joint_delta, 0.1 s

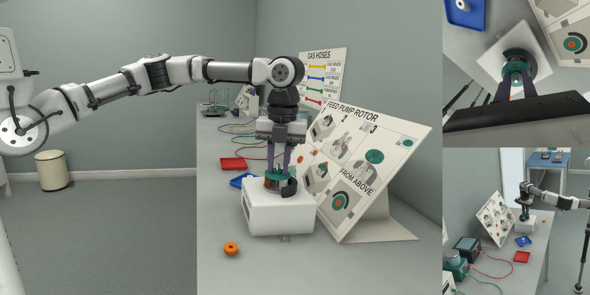R joints 9 106 92 86 74 90 -107, 578 -452 141, 0 1 -100, 20 -98 0, 24. Torso joints 628. Camera 4 -609 382, 83 46 -31, 48 -88 1

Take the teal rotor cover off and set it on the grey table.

R500500500500500500500477
